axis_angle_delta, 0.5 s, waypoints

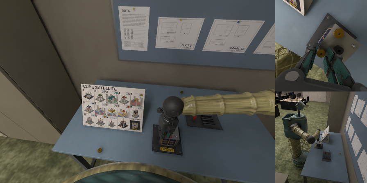R 473 -24 139, 0 0 -100, 47 -88 0, 27. Base. Camera 129 24 748, 70 22 -68, 30 -95 0

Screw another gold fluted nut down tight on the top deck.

position: 0.0 0.0 0.0; rotation: 0.00 0.00 1.00 59.4
base: 0.0 0.0 0.0
